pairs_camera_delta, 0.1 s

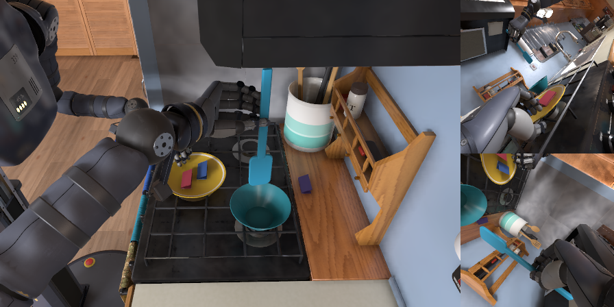R 51 -58 570, 96 2 29, -24 -52 82, 2, tips 15 38 125, 20 56 126, 4 54 125, -12 52 121, -27 50 109. L -156 25 973, 46 87 17, -55 13 82, 22, tips 15 -29 125, 21 -65 125, 4 -66 125, -13 -66 121, -27 -68 109. Camera 711, 0 -75 -66

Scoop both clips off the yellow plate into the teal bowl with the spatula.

R: position x=+0 y=+0 z=+0 grip=-2 thumb thumb_x=-1 thumb_y=+33 thumb_z=-16 index index_x=+0 index_y=-23 index_z=-11 middle middle_x=+1 middle_y=-9 middle_z=-4 ring ring_x=+1 ring_y=-3 ring_z=-2 little little_x=+0 little_y=+0 little_z=+0 | L: position x=+2 y=+2 z=-1 rotation rx=+0.0 ry=+0.0 rz=+0.0 grip=+1 thumb thumb_x=+0 thumb_y=+1 thumb_z=+0 index index_x=+0 index_y=+0 index_z=+0 middle middle_x=+0 middle_y=+0 middle_z=+0 ring ring_x=+0 ring_y=+0 ring_z=+0 little little_x=+0 little_y=+0 little_z=+0
